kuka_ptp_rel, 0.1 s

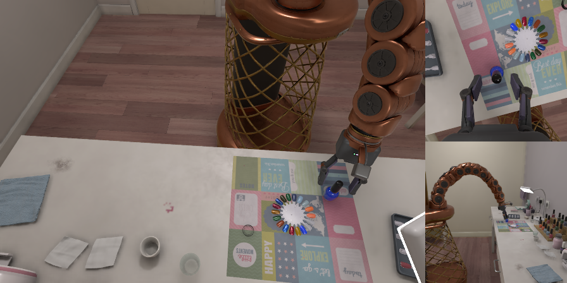R joints -4 17 16 21 131 -10 51, 667 -168 56, 25 -18 -95, -59 -81 0, 58. Torso joints 590. Camera 852 -503 614, -56 12 -82, 26 97 -3

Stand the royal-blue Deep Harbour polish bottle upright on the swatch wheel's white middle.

PTP_REL {A1 -0.38, A2 0.38, A3 0.33, A4 -0.26, A5 0.21, A6 0.14, A7 -0.58}
